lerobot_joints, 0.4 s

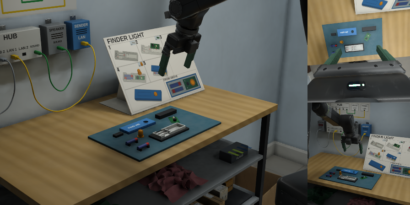R joints -21 33 81 -4 46 8, 626 138 222, 33 8 -94, 26 -96 2, 110. Torso joints 452. Camera -533 878 602, 82 -47 -34, -50 -87 0
{"j1.pos": -21.2, "j2.pos": 32.9, "j3.pos": 81.1, "j4.pos": -3.8, "j5.pos": 46.5, "j6.pos": 7.8, "grip.pos": 100, "t1.pos": 451.9}

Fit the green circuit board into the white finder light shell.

{"j1.pos": -19.6, "j2.pos": 41.7, "j3.pos": 81.1, "j4.pos": -10.3, "j5.pos": 39.2, "j6.pos": 25.8, "grip.pos": 64, "t1.pos": 451.9}
